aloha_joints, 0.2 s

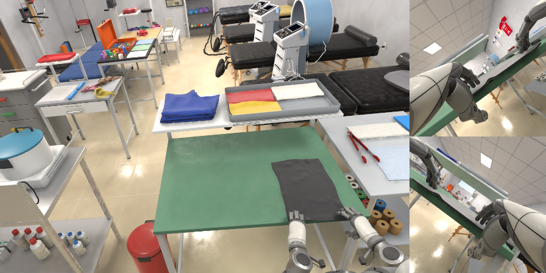R joints 33 39 -89 106 -52 -74 110, 546 -66 -6, 69 11 -72, 71 12 69, 68, tips 12 8 134, 25 93 135, 6 92 135, -11 94 131. L joints 13 44 -60 105 -63 -43 106, 557 137 -5, 67 -18 -72, -69 19 -70, 69, tips 12 -8 134, 24 -93 135, 7 -93 136, -11 -94 132. Torso joints 682. Base. Camera -148 493 1028, 82 0 -57, -7 -99 -10
[0.219, 0.771, -1.052, 1.834, -1.094, -0.747, 1.843, 0.66, 0.012, -0.008, 0.134, 0.024, -0.093, 0.135, 0.007, -0.093, 0.136, -0.011, -0.094, 0.132, 0.581, 0.678, -1.560, 1.843, -0.902, -1.299, 1.925, 0.66, 0.012, 0.008, 0.134, 0.025, 0.093, 0.135, 0.006, 0.092, 0.135, -0.011, 0.094, 0.131, 0.682, 0.000, 0.000, 0.000]

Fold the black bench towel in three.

[0.209, 0.757, -1.022, 1.772, -1.272, -0.722, 1.997, 0.67, 0.011, -0.008, 0.134, 0.024, -0.093, 0.135, 0.007, -0.094, 0.136, -0.011, -0.095, 0.132, 0.587, 0.670, -1.574, 1.789, -0.997, -1.309, 1.995, 0.66, 0.012, 0.008, 0.134, 0.025, 0.093, 0.135, 0.006, 0.093, 0.136, -0.011, 0.094, 0.131, 0.682, 0.000, 0.000, 0.000]
